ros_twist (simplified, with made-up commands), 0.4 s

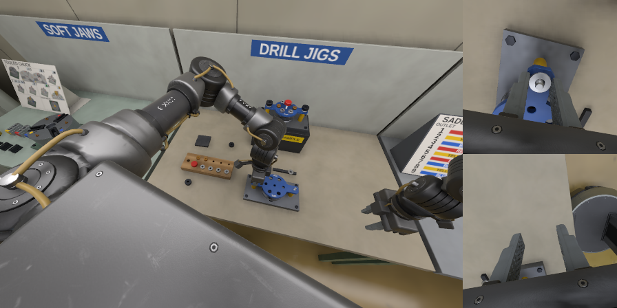R 440 -310 169, 0 0 -100, -97 -25 0, 42. L 436 83 94, 0 0 -100, 96 27 0, 27. Base. Head 28 54. Camera 114 34 711, 52 28 -81, 47 -88 0

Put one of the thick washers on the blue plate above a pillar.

right_twist: {linear: {x: 0.002, y: 0.002, z: 0.000}, angular: {x: 0.00, y: 0.00, z: 0.00}}
right_gripper: {position: 0.042}
left_twist: {linear: {x: 0.000, y: 0.001, z: 0.005}, angular: {x: 0.00, y: 0.00, z: 0.00}}
left_gripper: {position: 0.042}
cmd_vel: {linear: {x: 0.000, y: 0.000}, angular: {z: 0.000}}
head: {pan: 0.00, tilt: 0.00}
